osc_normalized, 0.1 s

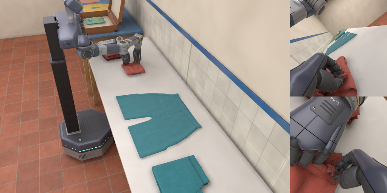R 562 71 38, 0 -47 -89, 0 89 -47, 2, tips 17 41 123, 21 58 125, 4 58 125, -13 53 122, -28 55 110. L 443 71 40, 0 -47 -88, 1 88 -47, 0, tips 15 -42 123, 22 -56 125, 4 -57 125, -12 -52 122, -28 -54 110. Base. Camera -56 -1881 1226, 27 74 -62, 94 -33 1

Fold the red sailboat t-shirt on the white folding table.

[-0.002, 0.002, 0.003, 0.000, 0.000, 0.000, 0.79, -0.006, -0.060, 0.012, 0.002, 0.038, 0.006, 0.000, 0.028, 0.003, 0.000, 0.017, -0.003, 0.000, 0.020, 0.000, 0.000, 0.000, 0.000, 0.000, 0.000, 0.000, 0.81, -0.003, 0.060, 0.010, 0.000, -0.041, 0.006, 0.000, -0.032, 0.003, 0.000, -0.030, 0.000, 0.000, -0.023, 0.000, 0.000, 0.000, 0.000]
